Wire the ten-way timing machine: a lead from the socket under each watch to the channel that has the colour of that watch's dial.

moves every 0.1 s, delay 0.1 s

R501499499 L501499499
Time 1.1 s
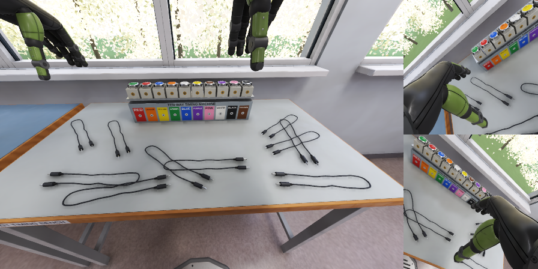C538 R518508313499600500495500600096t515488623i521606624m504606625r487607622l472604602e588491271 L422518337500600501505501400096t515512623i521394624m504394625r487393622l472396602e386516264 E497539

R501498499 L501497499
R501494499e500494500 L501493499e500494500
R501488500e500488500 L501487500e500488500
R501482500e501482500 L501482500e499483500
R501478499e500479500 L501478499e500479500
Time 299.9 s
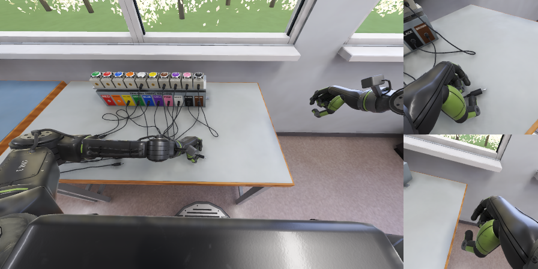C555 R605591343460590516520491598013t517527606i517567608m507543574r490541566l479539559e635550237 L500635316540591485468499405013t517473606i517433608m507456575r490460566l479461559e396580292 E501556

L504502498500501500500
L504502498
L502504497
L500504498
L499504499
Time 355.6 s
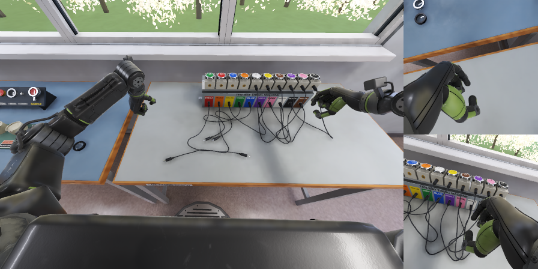C555 R606591342460590517520491598013t517527606i517566608m506544574r490540566l478540559e635549235 L440614370539583540586452516012t517472607i517433608m506456574r490460566l479461559e398577295 E501556

R493499499500499500500 L499497499500502501500t500501500
R485499499500498500500 L499495500500504502500
R474499499500497500500 L498491499500508503500
R464499499499495500500 L497488499501512504500
R453500500499493500500 L496485498501515505500
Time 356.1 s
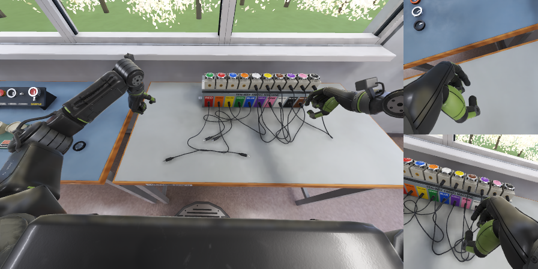C555 R598592342459590515516491598013t517527606i517566608m506544574r490540566l478540559e635550237 L440611370539584537589455508013t517473606i517433608m506456574r490460566l479461559e397576296 E501556

R447501500499493500500 L495484498501517506500
R445503499499492500500 L494484497502518506500
R446504499499491500500 L493484497502518506500
R446506499499491500500 L492486496502517506500
R447508499499490500500 L491486495503517505500
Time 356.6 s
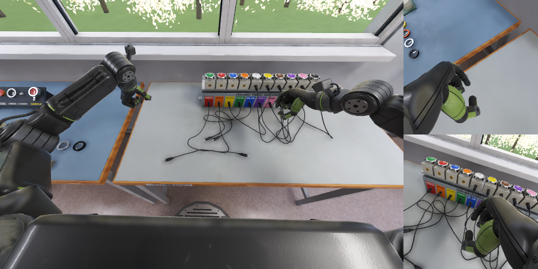C555 R571594342458590507502493600013t517527606i517566608m506544574r490540566l478540559e634552249 L438603368540588527591465478013t517473607i517433608m506456574r490460566l479461559e393571294 E501556

R447511499498489500500e489508538 L490487494504518505500
R448513500498489500500e486506540 L489487493504518505500
R449516500499489500500 L487488492504517505500e483490483
R451521500499487500500 L486489491504517505500
R455527499498486499500 L485490491505518505500
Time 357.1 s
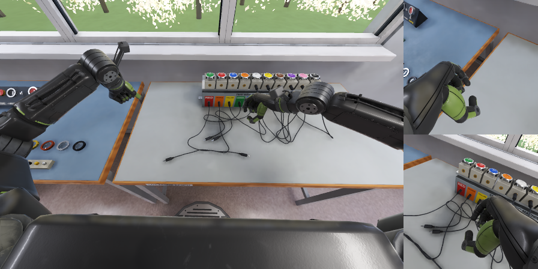C555 R543601342458590495481496598013t517527606i517566608m506544574r490540566l478540559e628556269 L432597365538590520582477448013t517473607i517433608m506456574r490460566l479461559e385567286 E501556

R461532500498485499500 L484492490505518504500
R468538500498485500500 L482492489505517503500
R475542500498485500500 L481491488505517503500
R484542499499487499500 L480492487506518503500
R491537500500490499500 L479494487506518503500
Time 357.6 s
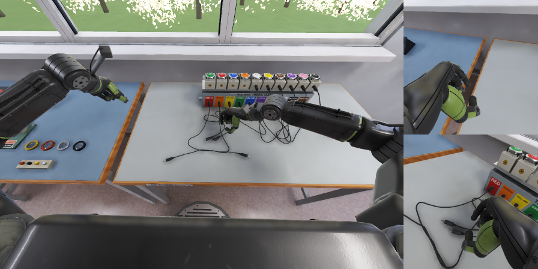C555 R525621342463591480455501589013t517527606i517566608m506544574r490540566l478540559e617566285 L422593359537591516562489422013t517473607i517433608m506456574r490460566l479461559e376562272 E501556

R496527499500495500500 L478494486507517503500
R499517499500498500500 L477495485507517502500
R501507499 L475497484506518501500
L474497484506518501500
L476497485506516501500
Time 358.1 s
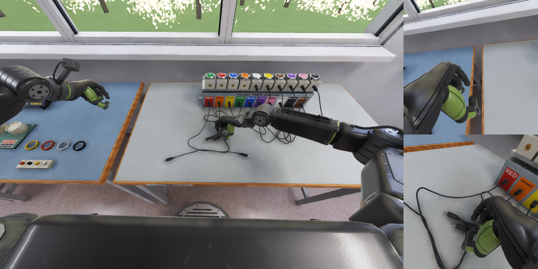C555 R523632342465591477448502585013t517527606i517566608m506544574r490540566l478540559e613572288 L411592353538591515536500407013t517473607i517433608m506456574r490460566l479461559e369554252 E501556

R501499500 L478498487506513501500
L484499491504509500500
L491499494502506500500
L497498496501503500500
hold
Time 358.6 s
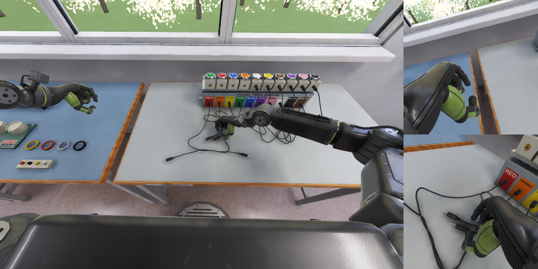C555 R524632342465591477448502586013t517527606i517566608m506544574r490540566l478540559e613572288 L401591348541590514516508402013t517473607i517433608m506456574r490460566l479461559e368548242 E501556

L501499499
hold
L501499499
hold
R502499499 L502498498
R503499499 L503498498
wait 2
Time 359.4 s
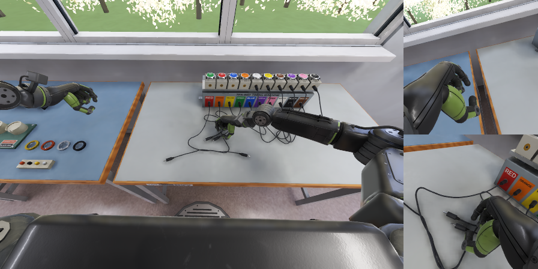C555 R524632342465591477448502586013t517527606i517566608m506544574r490540566l478540559e613572288 L401591347541590514516509402013t517473607i517433608m506456574r490460566l479461559e368547241 E501556

hold
R499501497
R497503494
R494504491500500501500
R492505489
R491506489e497502502
